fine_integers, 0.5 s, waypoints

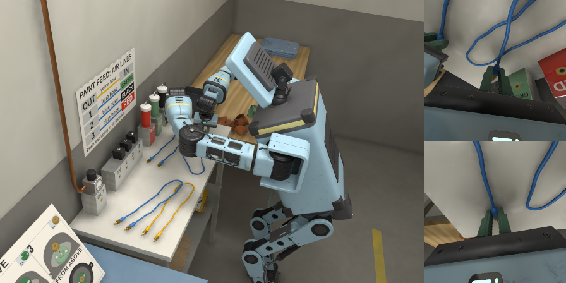R 453 -151 15, 6 -31 -95, 98 18 1, 13. L 580 -75 68, 10 -29 -95, 84 53 -7, 13. Base. Camera 76 1374 1059, 18 -80 -57, -96 -27 8
45262,-15068,1466,18463,22043,-2918,1346,58023,-7455,6817,13835,25439,-2991,1340,0,0,0

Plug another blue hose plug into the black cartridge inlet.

44385,-15103,7454,16794,23198,-2592,37,58188,-4820,8827,12522,25947,-2748,0,-25,14,-2
